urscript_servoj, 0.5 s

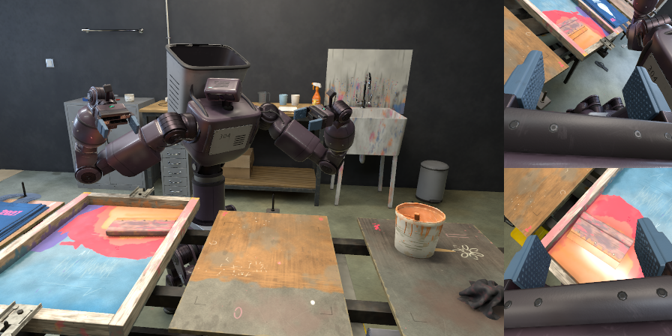R joints -15 47 108 143 -71 91 9, 288 -492 1171, 85 4 -52, 5 -100 1, 94. L joints 64 42 2 121 -59 73 -11, 546 106 1175, -22 -97 -12, -95 18 26, 88. Torso joints 137. Camera 1451 -891 1434, -73 60 -32, 63 77 1
servoj([-0.2693, 0.8151, 1.8788, 2.4908, -1.2374, 1.5872, 0.1539]) # right
rq_move(0) # right
servoj([1.1130, 0.7284, 0.0279, 2.1104, -1.0368, 1.2732, -0.1891]) # left
rq_move(17) # left
set_torso([0.137])

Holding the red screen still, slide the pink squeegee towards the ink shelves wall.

servoj([-0.2750, 0.8688, 1.6366, 2.4344, -1.3085, 1.6298, -0.0713]) # right
servoj([1.2779, 0.7496, -0.3720, 2.2949, -1.5514, 1.1641, 0.2997]) # left
rq_move(71) # left
